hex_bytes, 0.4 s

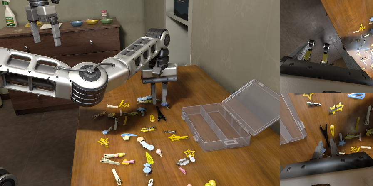R 45 389 761, 0 100 0, -99 0 -11, 23. L -345 198 895, 0 100 0, 82 0 -58, 110. Camera 1197, -2 43 90, 100 5 0

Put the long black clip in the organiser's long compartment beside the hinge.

7F180896F8018027E5CB2800800800800800800000
